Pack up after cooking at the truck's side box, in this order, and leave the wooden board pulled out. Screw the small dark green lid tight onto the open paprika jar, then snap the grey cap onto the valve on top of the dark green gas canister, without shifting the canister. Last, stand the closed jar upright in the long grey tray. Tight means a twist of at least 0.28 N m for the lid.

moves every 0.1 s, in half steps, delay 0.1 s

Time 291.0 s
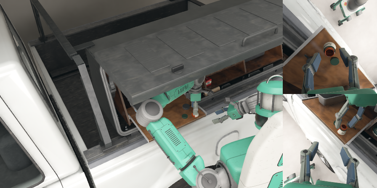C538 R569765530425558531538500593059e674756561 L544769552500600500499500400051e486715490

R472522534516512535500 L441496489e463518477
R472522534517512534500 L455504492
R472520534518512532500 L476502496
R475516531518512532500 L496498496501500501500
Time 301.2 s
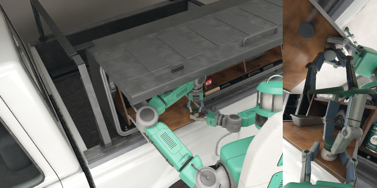C538 R545777553416509554554500584053e666786558 L546770552500600500600500490031e484731497

R508494494 L499490499500498500500
R513490493 L490482499500492500500
R516488496497496494500 L475470500500480500500e494476483
R516484501494492489500 L456462502500468500500e490468473
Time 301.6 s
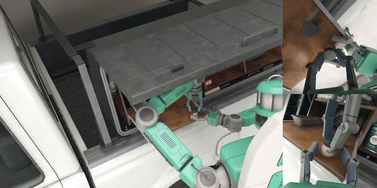C538 R547776552415510552553500585059e668784559 L543767553500600500600500497031e483729495

R510484510491488483500 L434460504500456500500
R504484518489484477500 L415462506500446500500
R497484528486480475500 L400466507500438500500e476476456
R493484535486478472500 L393472509500434503500
